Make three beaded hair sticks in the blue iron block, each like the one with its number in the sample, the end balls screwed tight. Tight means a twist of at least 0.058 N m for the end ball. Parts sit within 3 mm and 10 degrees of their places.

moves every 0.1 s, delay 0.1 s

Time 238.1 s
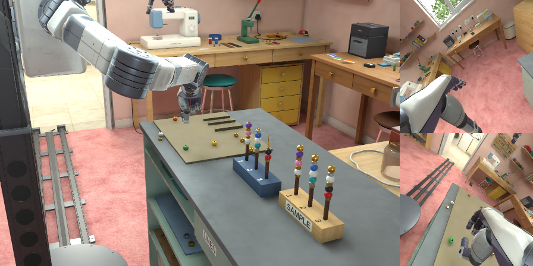C522 R489620579500600500481500598010t517529606i518565608m506543574r490540567l479539560e470555481 L458549723500600500422500437096t515512623i521394624m504394625r487393622l472396602e368537732

R473516531500478500500e521521530
R474516531500478500500
R475515531500478500500
R474517529500479500500
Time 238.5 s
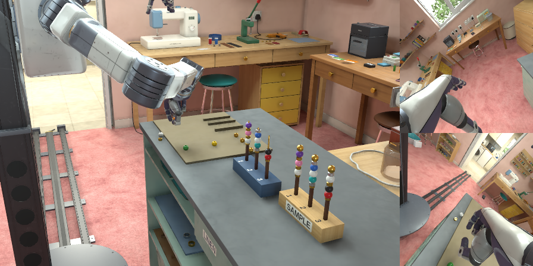C522 R480625589500600500457500590010t517529606i518565608m506543574r490540567l479539560e477564492 L458549723500600500422500437096t515512623i521394624m504394625r487393622l472396602e368537732

R476518527500480500500
R481523522500485500500
R487526515500489500500
R493526508
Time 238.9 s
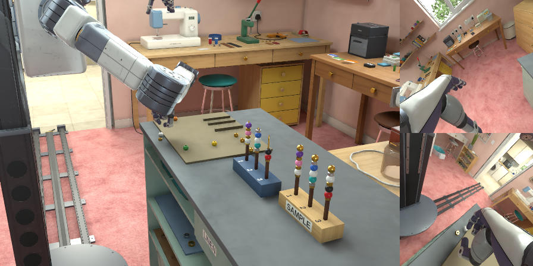C522 R471632599500600500434500576010t517529606i518565608m506543574r490540567l479539560e482572505 L458549723500600500422500437096t515512623i521394624m504394625r487393622l472396602e368537732

R497521503500497500500
R499512501
hold
hold
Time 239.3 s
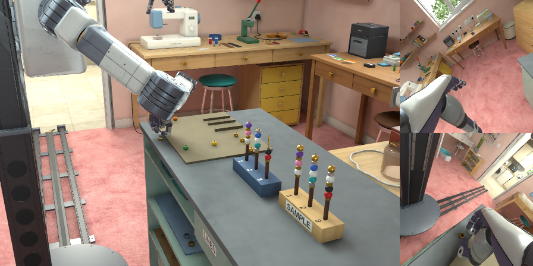C522 R468641602500600500429500570010t517529606i518565608m506543574r490540567l479539560e481576509 L458549723500600500422500437096t515512623i521394624m504394625r487393622l472396602e368537732

hold
hold
R500503500
R500507499
R500511499
